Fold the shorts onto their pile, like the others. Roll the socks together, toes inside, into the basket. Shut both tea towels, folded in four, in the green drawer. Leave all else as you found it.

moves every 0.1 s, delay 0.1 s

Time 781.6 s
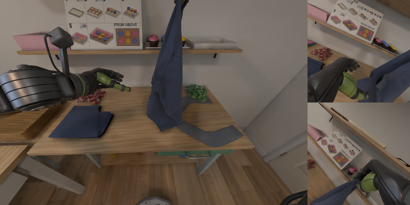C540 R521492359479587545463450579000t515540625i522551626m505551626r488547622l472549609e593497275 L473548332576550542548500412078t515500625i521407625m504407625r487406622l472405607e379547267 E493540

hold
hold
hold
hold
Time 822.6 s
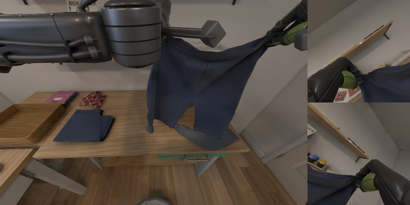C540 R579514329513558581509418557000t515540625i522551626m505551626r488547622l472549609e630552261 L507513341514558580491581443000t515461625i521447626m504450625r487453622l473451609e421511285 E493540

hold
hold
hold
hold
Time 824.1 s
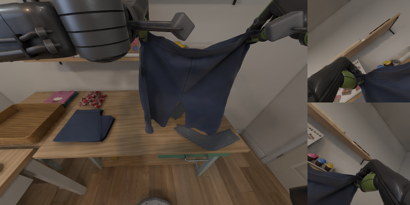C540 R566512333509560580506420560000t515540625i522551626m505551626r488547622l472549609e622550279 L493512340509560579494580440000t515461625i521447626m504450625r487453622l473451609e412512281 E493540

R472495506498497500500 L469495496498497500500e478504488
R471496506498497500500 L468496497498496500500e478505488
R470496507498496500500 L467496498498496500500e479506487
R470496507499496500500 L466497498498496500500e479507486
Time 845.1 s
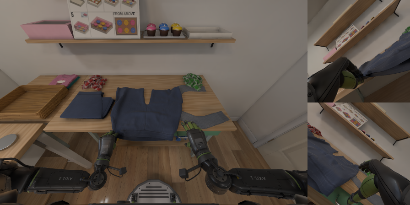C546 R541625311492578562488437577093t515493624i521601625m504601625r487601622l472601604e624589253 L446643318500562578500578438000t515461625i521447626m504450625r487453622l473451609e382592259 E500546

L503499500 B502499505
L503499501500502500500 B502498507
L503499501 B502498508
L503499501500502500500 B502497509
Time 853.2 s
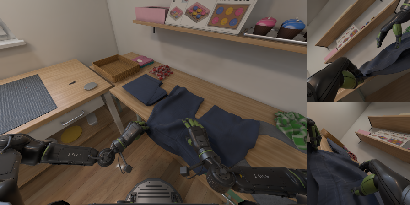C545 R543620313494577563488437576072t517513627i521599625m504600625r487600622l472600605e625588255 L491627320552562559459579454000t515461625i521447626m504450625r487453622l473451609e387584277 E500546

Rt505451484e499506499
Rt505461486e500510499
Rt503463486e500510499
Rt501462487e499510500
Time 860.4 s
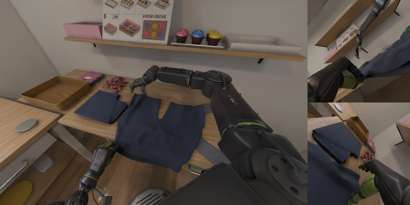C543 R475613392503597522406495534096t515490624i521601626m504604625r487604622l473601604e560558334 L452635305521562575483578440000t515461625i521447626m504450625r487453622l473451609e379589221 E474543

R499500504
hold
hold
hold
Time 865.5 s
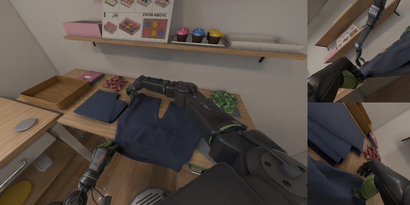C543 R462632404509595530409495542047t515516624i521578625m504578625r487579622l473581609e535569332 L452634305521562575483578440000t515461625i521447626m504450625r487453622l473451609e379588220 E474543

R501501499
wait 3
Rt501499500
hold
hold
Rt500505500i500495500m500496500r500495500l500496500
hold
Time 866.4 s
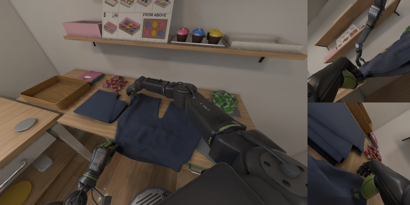C543 R462633404509595530409495542046t515516624i521577625m504577625r487578622l473580609e534570332 L452634305521562575483578440000t515461625i521447626m504450625r487453622l473451609e379588220 E474543

Rm500496500r500495500l500496500
Rt500504500i500496500m500496500r500495500l500496500
Ri500496500m500496500r500495500l500496500
Rt500504500i500496500m500496500r500495500l500496500
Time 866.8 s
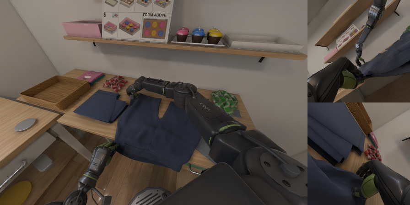C543 R462633404509595530409495542035t515521624i521571625m504571625r487571622l472574609e534570332 L452634305521562575483578440000t515461625i521447626m504450625r487453622l473451609e379588220 E474543

Rt500504500i500496500m500496500r500495500l500495500
Rt500504500i500496500m500496500r500495500l500495500
Rt500504500i500496500m500496500r500495500l500495500
Rt500504500i500496500m500496500r500495500l500495500
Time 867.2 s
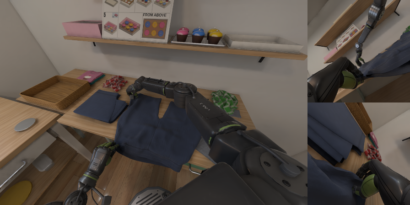C543 R462633404509595530409495542028t515524624i521567625m504567625r487565622l472569609e534570332 L452634305521562575483578440000t515461625i521447626m504450625r487453622l473451609e379588220 E474543

Rt500505500i500496500m500496500r500495500l500494500
Rt500505500i500496500m500496500r500495500l500494500
Rt500505500i500496500m500496500r500495500l500494500
Rt500505500i500496500m500496500r500495500l500494500
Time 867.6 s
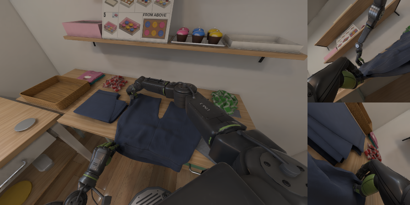C543 R462633404509595530409495542018t515529624i521562625m504562625r487559622l472561610e534570332 L452634305521562575483578440000t515461625i521447626m504450625r487453622l473451609e379588220 E474543

Rt500505500i500496500m500496500r500495500l500494500
Rt500505500i500496500m500496500r500495500l500494500
Rt500506500i500495500m500496500r500494500l501494500
Rt500506500i500495500m500496500r500494500l501494500
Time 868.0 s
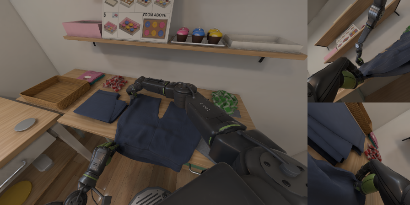C543 R462633404509595530409495542006t515536625i521557625m504556625r487552622l472553610e534570332 L452634305521562575483578440000t515461625i521447626m504450625r487453622l473451609e379588220 E474543

Rt500506500i500495500m500496500r500495500
Rt500507499i500494499m500495500
R502499499t500508499i500493499m500495500
Rt500505499i500493498m500494499
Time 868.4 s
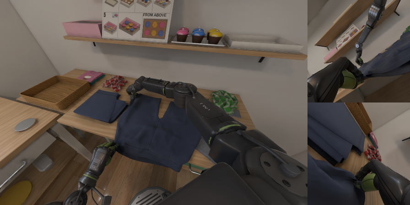C543 R462632404509595530409495542001t514538626i521554626m504553626r487547622l473549610e534570332 L452634305521562575483578440000t515461625i521447626m504450625r487453622l473451609e379588221 E474543

Rt501506498i500496499m500498499
Rt502520493i499490496m501494497
Rt504532486i498484493m501491495
Rt505539480i498479490m501489494
hold
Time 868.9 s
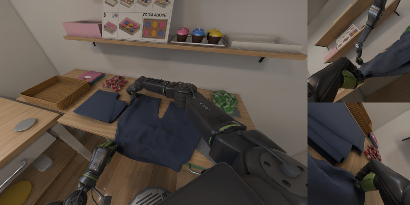C543 R462632404509595530409495542000t514538625i519552626m504552626r487547622l473549610e535569332 L452634305521562575483578440000t515461625i521447626m504450625r487453622l473451609e379588221 E474543

hold
Rt504537481
hold
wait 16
R502487498 L503491499503504503500
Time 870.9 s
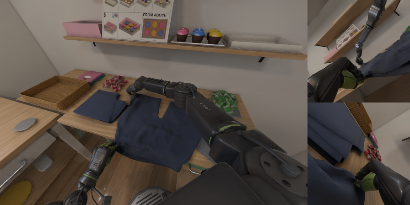C543 R462632404509595530409495542000t516540625i521552626m504552626r487547622l473549610e535569332 L452634305521562575483578440000t515461625i521447626m504450625r487453622l473451609e379588221 E474543

R504474498501499501500e512484504 L506483498506508507500
R505468498502499502500 L507480498506509508500
R505468497502499502500 L507481498506509508500
R505469497502500502500 L507481498507509508500m501509495
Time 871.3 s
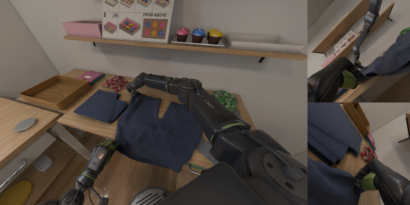C543 R463624404507595531409493541000t516540625i521553626m504552626r487547622l473549610e539564333 L454628305524559577472580447000t515461625i521447626m504450625r487453622l473451609e377585220 E474543

R505468498502500502500 L506480498507509508500
R505469498502499502500 L506480499507510508500
R506470498502499502500 L507481498506510508500
R511474496502500502500e517486501 L508483497506509507500
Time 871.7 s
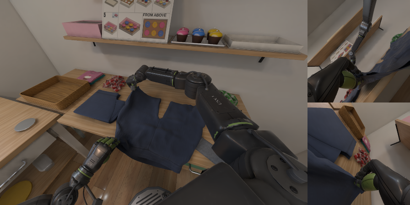C543 R465611404504594534409489540000t516540625i521553626m504552626r487547622l473549610e546558334 L457620304528554579455581461000t515461625i521447626m504450625r487453622l473451609e375580219 E474543

R517477494503500501500 L510486496506508507500
R519479493503500501500 L512488496506508507500
R520480493502500502500 L512488496506509507500
R519480493502500502500 L511488496506509507500
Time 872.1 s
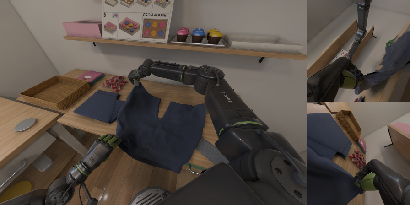C543 R470601402502592538409486540000t516540625i521553626m504552626r487547622l473549610e555553334 L461614303532550580442578474000t515461625i521447626m504450625r487453622l473451609e374576220 E474543

R519480493503500502500 L511488496506508507500e498489508
R519480493503499502500 L511488496506508507500
R519480493502499502500 L511488496506508507500
R519479493502500502500 L511487496505508507500
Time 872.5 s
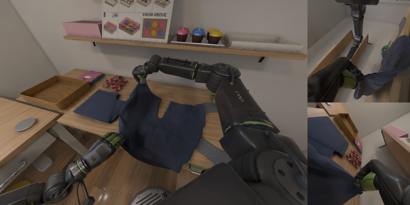C543 R479593399499591542410482538000t516540625i521553626m504552626r487547622l473549610e566550332 L465609302537547580432573489000t515461625i521447626m504450625r487453622l473451609e373572223 E474543

R519479492502500501500 L511487495505509507500
R519480492502500501500e519492493 L511488495506509507500
R519481493503500502500e520493492 L512489496506508507500
R521485492502500502500 L513491495505507506500
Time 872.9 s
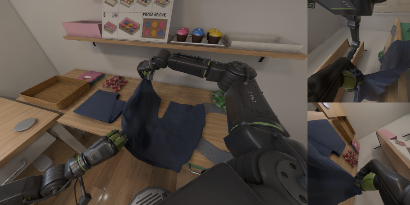C543 R486585397497589545410478538000t516540625i521553626m504552626r487547622l473549610e576547329 L470604300543544579424565504000t515461625i521447626m504450625r487453622l473451609e373567226 E474543

R524489492501500502500 L515494494504507505500
R526492491501500501500 L515495494505506505500
R526492491501500501500 L515495494505506505500
R525492491502500502500 L515495494504506505500
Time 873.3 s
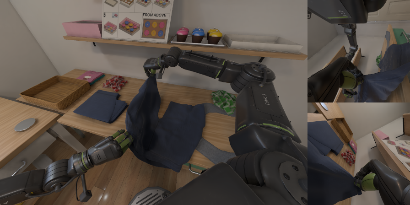C543 R496580394495588547411475537000t516540625i521553626m504552626r487547622l473549610e586547324 L476601299547542578420558517000t515461625i521447626m504450625r487453622l473451609e374565231 E474543

R525492491 L515495494504506505500
R525492491501499502500 L515495494504507505500
R525491491501499502500 L514496493505507505500
R525492491501500501500 L514496493505506506500
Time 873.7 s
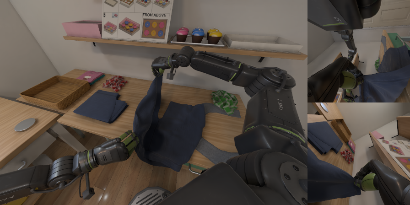C543 R509577390491587549411471536000t516540625i521553626m504552626r487547622l473549610e598549316 L484599296552541575418549530000t515461625i521447626m504450625r487453622l473451609e376562237 E474543

R525491490501500501500 L515495494504506505500
R525491490501500502500 L515495494504506505500
R523493491501500502500 L513496494504506505500
R514495494501500501500 L508497495
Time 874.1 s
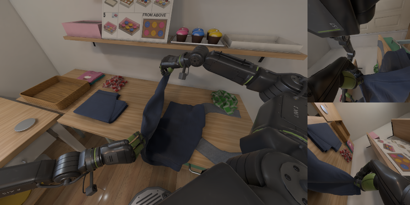C543 R519573387489586551412468535000t516540625i521553626m504552626r487547622l473549610e606550309 L490598294555541573418540540000t515461625i521447626m504450625r487453622l473451609e378561243 E474543

L502498497501501501500
L499499499
hold
hold
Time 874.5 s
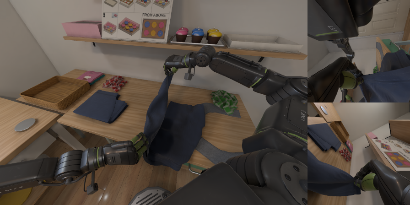C543 R522573386489585551412467535000t516540625i521553626m504552626r487547622l473549610e607551308 L491597294556540573418538542000t515461625i521447626m504450625r487453622l473451609e378561243 E474543

hold
L500499498
L499499498
hold
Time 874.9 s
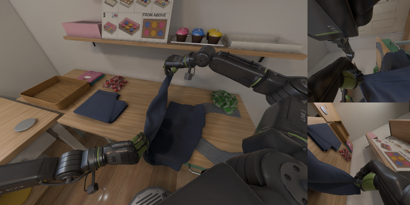C543 R522573386489585551412467535000t516540625i521553626m504552626r487547622l473549610e607551308 L491597294556540573418538542000t515461625i521447626m504450625r487453622l473451609e378561244 E474543

L499499498
hold
hold
hold
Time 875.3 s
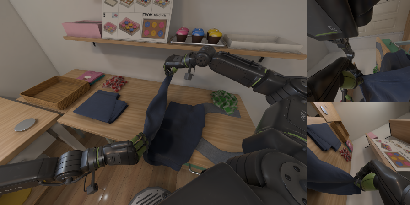C543 R522573386489585551412467535000t516540625i521553626m504552626r487547622l473549610e607551308 L491597294556540573418538542000t515461625i521447626m504450625r487453622l473451609e378561243 E474543

hold
hold
hold
hold
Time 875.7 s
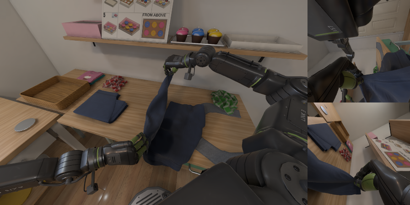C543 R522573386489585551412467535000t516540625i521553626m504552626r487547622l473549610e607551308 L491597294556540573418538542000t515461625i521447626m504450625r487453622l473451609e378561243 E474543

hold
hold
hold
R502499498 L501499498501500501500
